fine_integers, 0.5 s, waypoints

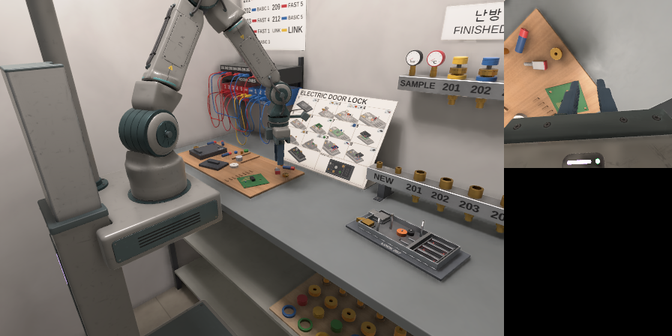R 470 -37 109, 0 0 -100, -50 -86 0, 27. Base. Camera -220 -750 511, 57 72 -40, 77 -64 -5
47026,-3660,10912,-30306,8212,-18,2653,0,0,0

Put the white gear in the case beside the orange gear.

46067,15724,7952,-30767,6287,-73,2653,-10,1,0
